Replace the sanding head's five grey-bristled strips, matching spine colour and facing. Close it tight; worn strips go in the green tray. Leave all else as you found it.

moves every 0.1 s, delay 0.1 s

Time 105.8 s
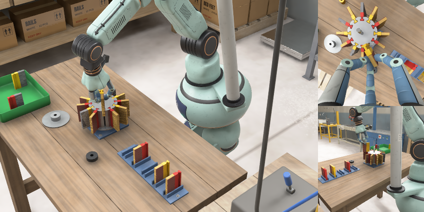C537 R442729575504596528565519426006t500490645i515508647m494501645e493641619

R499503501502502500500
R499504501
R500505500m514500494
R500505500
R500504500
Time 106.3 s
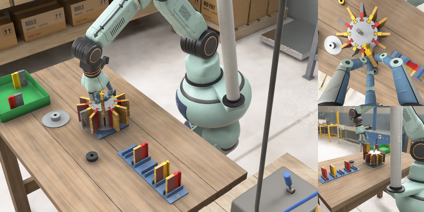C537 R442731575504596529563520425006t500490645i515508647m494501646e492642618

R500504500t500507496i484492492m513495492
R500504500
R500503500
hold
hold
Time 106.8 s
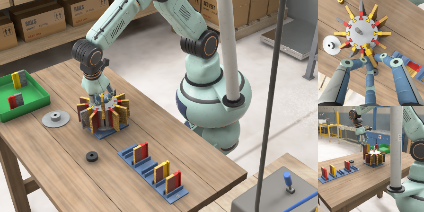C537 R442733575504596529563520425006t500490645i515508647m494501646e492643618

hold
R500508500
R500516500
R500524501
R500528501
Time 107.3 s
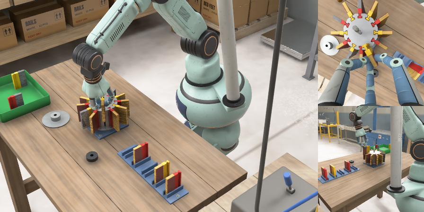C537 R442739575504596529563520425006t500490645i515508647m494501646e490644617

R500529500
R500526500
R500519501
R501512501
R501505500i485491491m513497492
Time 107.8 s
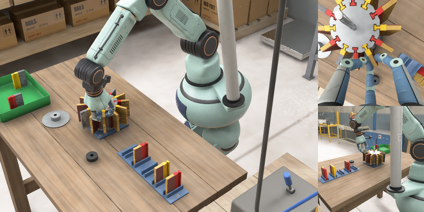C537 R442751575504596529563520425006t500490645i515508647m494501646e487648614

R500502500
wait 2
R500499500t500506497i488493494m510498495
Rt500502499i496498498m503499498
R500498500t500499500i501500500m499500500
R500496500t500497500i503501500m497502500
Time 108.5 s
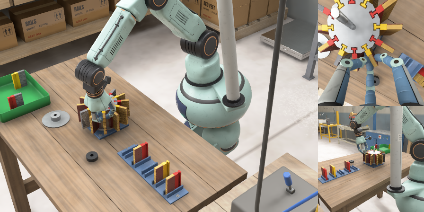C537 R442751575504596529563520425008t500489645i517509647m493501645e487648614

R500488500t500495500i504502500m496502500
R500479500t500490500i506504499m489508500
R499470500500501500500t500491501i504503499m490508501
R497465501501504499500t500495501i499501500
R490471504501514499500i497499500m497504501
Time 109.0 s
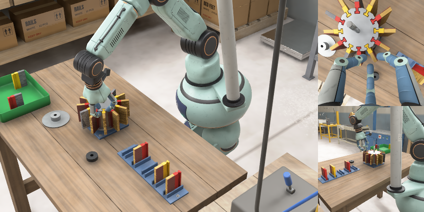C537 R441739575505595529561520424028t500479646i522512646m482509646e490644617

R483484508502525500500
R475495512503536500500
R470501514504543499500t500499500
R469504515504544498500
R472505513503540498500
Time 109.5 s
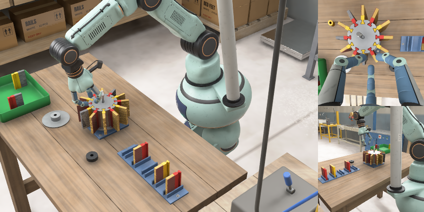C537 R429735581525594524502524403027t500479646i519511646m482511646e479652617

R479511510502530499500
R487519507501519499500
R495525503501509500500
R499527501
R500525500
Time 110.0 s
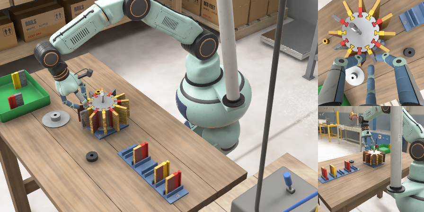C537 R423745584533593517471527408027t500478646i519511646m482511646e471660618

R500520501
R500512501
hold
hold
hold
R500500499t500504500i496498500m504498500
